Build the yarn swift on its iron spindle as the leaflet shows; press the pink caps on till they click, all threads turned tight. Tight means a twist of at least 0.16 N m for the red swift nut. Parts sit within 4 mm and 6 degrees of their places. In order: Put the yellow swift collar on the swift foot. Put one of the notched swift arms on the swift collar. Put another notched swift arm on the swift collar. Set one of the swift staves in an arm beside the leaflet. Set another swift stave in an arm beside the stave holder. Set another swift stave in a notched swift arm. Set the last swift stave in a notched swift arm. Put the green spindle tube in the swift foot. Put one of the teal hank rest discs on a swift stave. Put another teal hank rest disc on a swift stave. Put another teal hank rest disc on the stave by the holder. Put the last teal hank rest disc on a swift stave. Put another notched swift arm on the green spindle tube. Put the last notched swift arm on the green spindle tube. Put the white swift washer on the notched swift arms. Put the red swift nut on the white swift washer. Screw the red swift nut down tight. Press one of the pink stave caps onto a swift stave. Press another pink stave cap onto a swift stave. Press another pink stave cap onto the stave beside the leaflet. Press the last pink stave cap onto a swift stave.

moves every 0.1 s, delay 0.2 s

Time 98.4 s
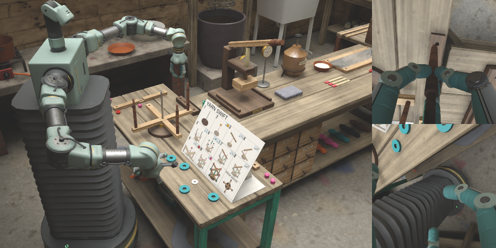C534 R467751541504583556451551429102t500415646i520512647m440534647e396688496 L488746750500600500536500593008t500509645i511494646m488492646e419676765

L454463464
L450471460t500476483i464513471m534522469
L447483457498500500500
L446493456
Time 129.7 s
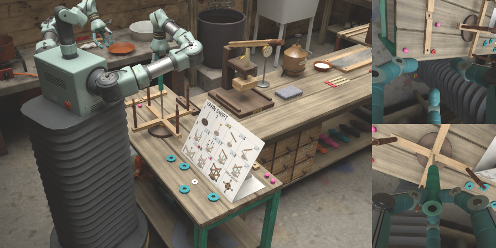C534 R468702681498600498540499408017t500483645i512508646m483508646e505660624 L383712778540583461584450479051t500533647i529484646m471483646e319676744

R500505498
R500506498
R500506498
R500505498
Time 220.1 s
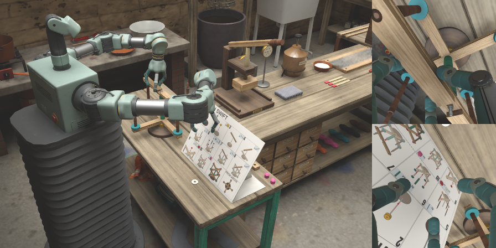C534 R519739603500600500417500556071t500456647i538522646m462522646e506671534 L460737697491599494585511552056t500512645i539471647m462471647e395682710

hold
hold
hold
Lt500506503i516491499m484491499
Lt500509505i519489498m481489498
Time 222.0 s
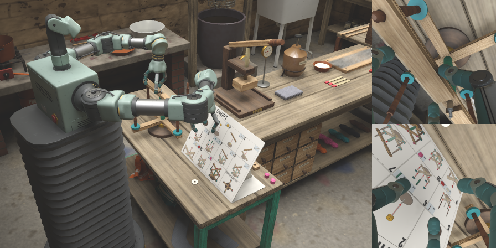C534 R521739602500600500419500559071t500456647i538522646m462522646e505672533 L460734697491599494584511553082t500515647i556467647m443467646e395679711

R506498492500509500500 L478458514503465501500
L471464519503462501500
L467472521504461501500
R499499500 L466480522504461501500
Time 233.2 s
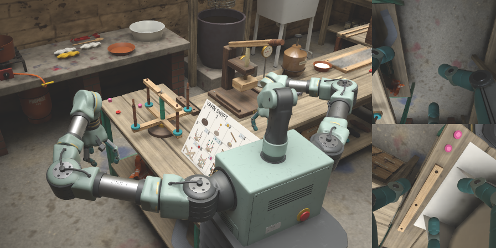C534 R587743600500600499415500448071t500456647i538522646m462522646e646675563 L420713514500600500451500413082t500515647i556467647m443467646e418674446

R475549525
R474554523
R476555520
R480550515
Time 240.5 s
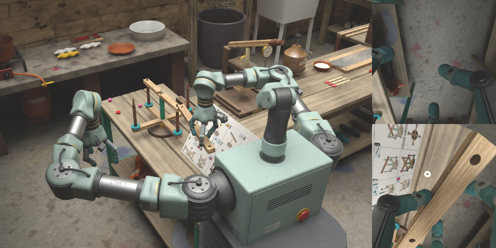C534 R512718554501600499405500467056t500488646i538529646m462529647e581662567 L420713514500600499451500413082t500515647i556467647m443467646e418674446

R443492467
R451492471501502501500
R462493478501502501500
R473494484
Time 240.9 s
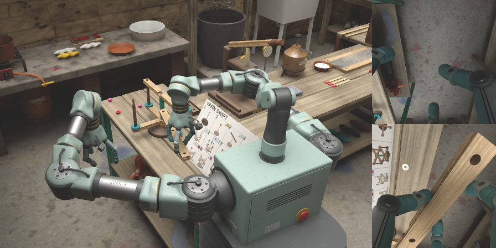C534 R490716542501600499404500471056t500488646i538529646m462529647e559661557 L420713514500600500451500413082t500515647i556467647m443467646e418674446

R485496491
R495497496
hold
R502498499500500501500
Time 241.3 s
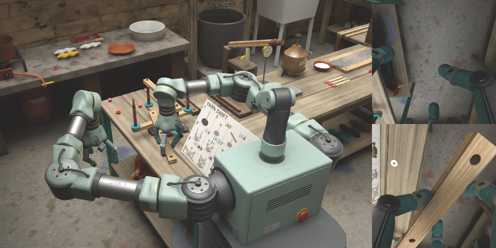C534 R483715538500600499404500472056t500488646i538529646m462529647e552660552 L420713514500600500451500413082t500515647i556467647m443467646e418674446

hold
hold
B500504496
B501510488
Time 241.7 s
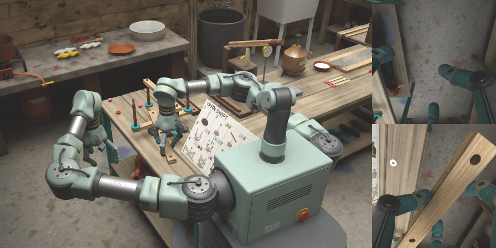C534 R483715538500600499404500472056t500488646i538529646m462529647e552660552 L420713514500600500451500413082t500515647i556467647m443467646e418674446

B502518479
R499499499 B503525471
B503532463
B504538456
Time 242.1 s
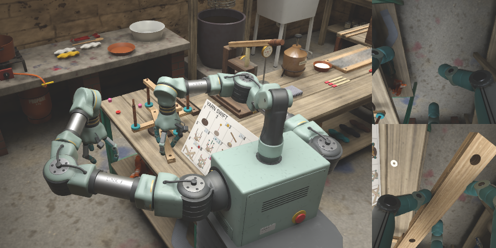C534 R482715540499600499402499478056t500488646i538529646m462529647e551660550 L418712520500600499446500416082t500515647i556467647m443467646e412674452

B505544450
B506548444
B507552439
B507555436
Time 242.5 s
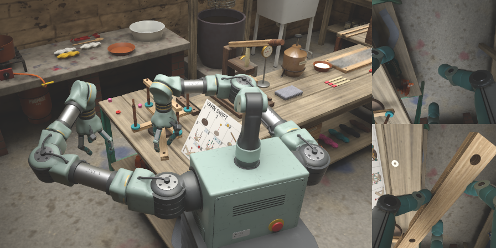C534 R478715545500600499400500493056t500488646i538529646m462529647e549660545 L412713534500600500434500425082t500515647i556467647m443467646e396674469

B508558433
B508559431
B508560430
B508559431
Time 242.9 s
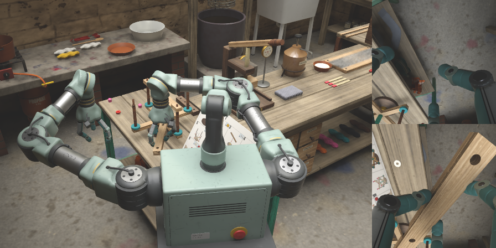C534 R475715553499600499401500513056t500488646i538529646m462529647e545660538 L409713555500600499420500440082t500515647i556467647m443467646e380674495

B508558433
B508555435
B507552439
B506549444
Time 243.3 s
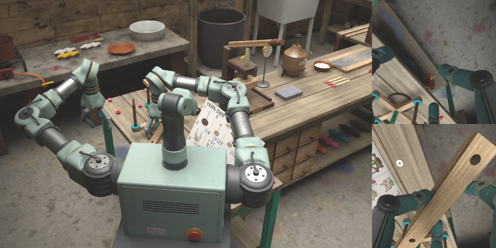C534 R474715561499600499405500533056t500488646i538529646m462529647e540660533 L409713577500600499410500457082t500515647i556467647m443467646e369674524

B505544449
B505538455
B504532463
B502526471
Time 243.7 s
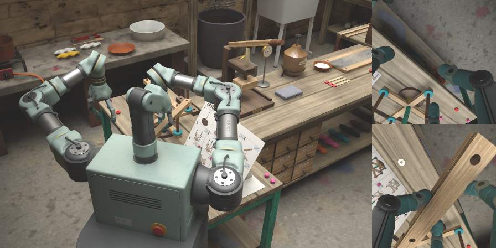C534 R474715568499600499412500547056t500488646i538529646m462529647e535660529 L413713594500600499404500472082t500515647i556467647m443467646e365673547

B501518478
B501511486
hold
B502504498
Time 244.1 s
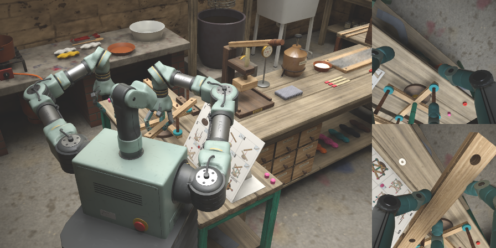C534 R475715570499600499415500553056t500488646i538529646m462529647e533660528 L415713601500600499402500479082t500515647i556467647m443467646e364673558

B504509496
B506515492
B509521489
B512528487
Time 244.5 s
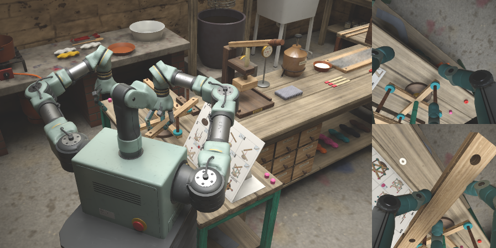C534 R475715572499600500416499554056t500488646i538529646m462529647e530660530 L416712603499600500402499480082t500515647i556467647m443467646e362674562

B514533484
B516538481
B518542479
B520546477
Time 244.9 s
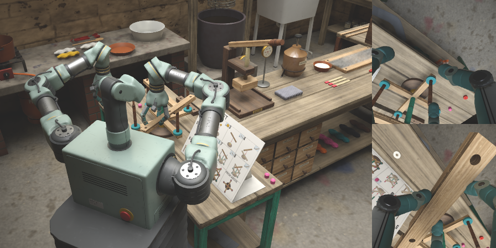C534 R469715583499600499419500558056t500488646i538529646m462529647e523661537 L411713617500600499401500485082t500515647i556467647m443467646e357674577

B522549474
B524553472
B525556472
B525558471
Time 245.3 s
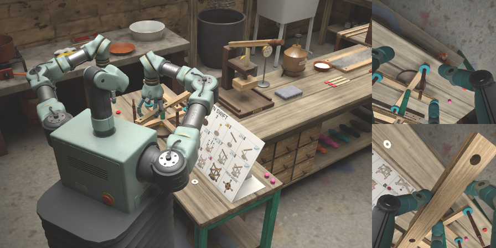C534 R464715598499600500423499564056t500488646i538529646m462529647e514660549 L409713637500600500400500492082t500515647i556467647m443467646e351674601

B526560470
B527561469
B527561469
B527561469
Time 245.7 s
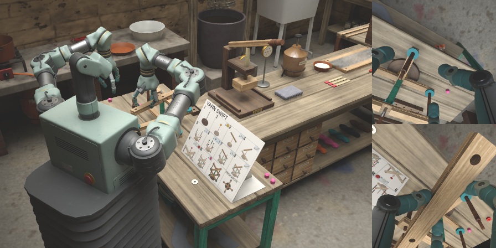C534 R457715618499600500430500571056t500488646i538529646m462529647e503660564 L406713662500600500400500501082t500515647i556467647m443467646e346674631

B527560469
B526558470
B525556472
B524554473
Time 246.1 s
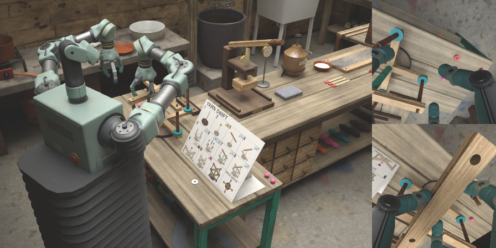C534 R453715639499600500437500577056t500488646i538529646m462529647e495660581 L407713687500600499401500511082t500515647i556467647m443467646e344674662

B522551474
B520547476
B519543478
B517538481
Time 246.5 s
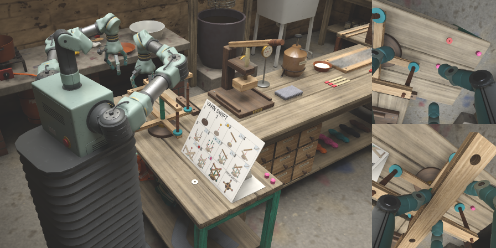C534 R451715657499600500443500582056t500488646i538529646m462529647e488660595 L408713708500600499402500518082t500515647i556467647m443467646e344673688

B514533483
B512528486
B510522489
B507516492
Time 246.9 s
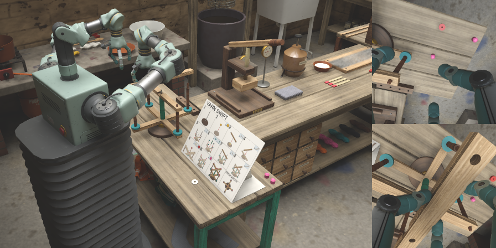C534 R451715669499600500447500585056t500488646i538529646m462529647e484660605 L411713722500600499403500524082t500515647i556467647m443467646e346673706

B504510494
B502505497
hold
hold
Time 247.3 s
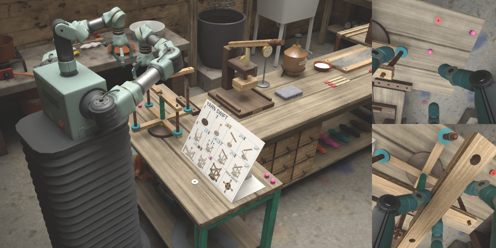C534 R451715673499600500449500586056t500488646i538529646m462529647e483660608 L412713727500600499403500525082t500515647i556467647m443467646e346673712

hold
hold
hold
R498505495501500500500
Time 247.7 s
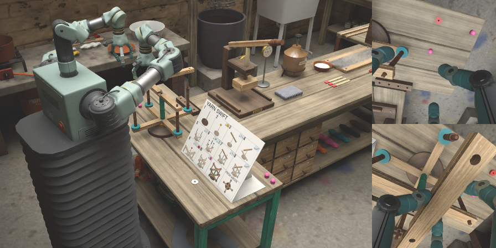C534 R451715672499600500449499586056t500488646i538529646m462529647e483660609 L412713726500600500403500525082t500515647i556467647m443467646e346674712

R496512490502499500500
R495519487503498500500
R495523487503498500500
R496522490
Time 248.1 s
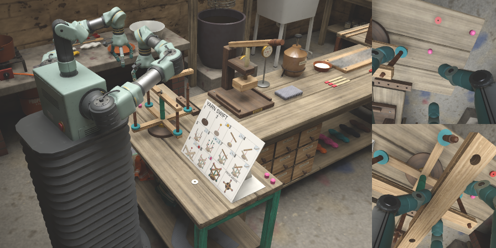C534 R450719670499600502448498585056t500488646i538529646m462529647e485663608 L412713727500600500403500525082t500515647i556467647m443467646e346674712

R497519493501499501500
R498511496
hold
hold
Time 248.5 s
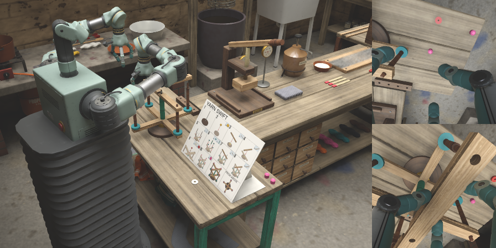C534 R449726668498600503447496585056t500488646i538529646m462529647e488669606 L412713727500600500403500525082t500515647i556467647m443467646e346674712

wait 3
R501499498
hold
R501498497
hold
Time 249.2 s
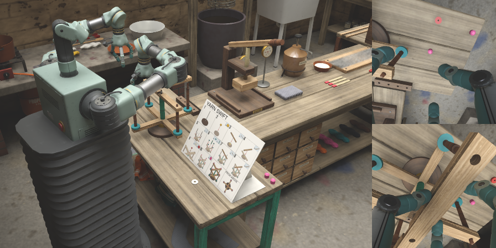C534 R449727668498600503447496585056t500488646i538529646m462529647e488669606 L412713727500600500403500525082t500515647i556467647m443467646e346674712

R500498498
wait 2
R500499498501500499500
R500501498502500499500
R500502497503500500500
